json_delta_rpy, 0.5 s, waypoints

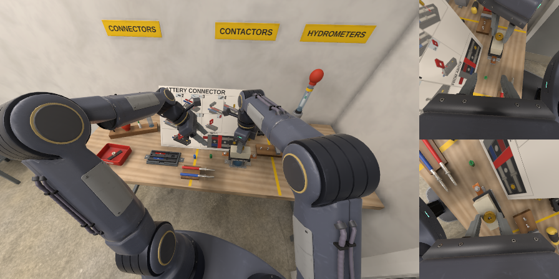R 497 58 118, 0 -1 -100, 99 -16 0, 37. L 461 213 154, 24 -56 -79, -92 -39 0, 54. Base. Head 21 46. Camera 48 30 609, 65 25 -72, 36 -93 0

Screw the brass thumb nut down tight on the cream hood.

{"right": {"position": {"x": -0.2, "y": 0.2, "z": -0.6}, "rotation": {"roll": 0.4, "pitch": 0.1, "yaw": 68.0}}, "left": {"position": {"x": -0.1, "y": 0.1, "z": 0.1}}, "head": {"pan": 0.1, "tilt": 0.0}}
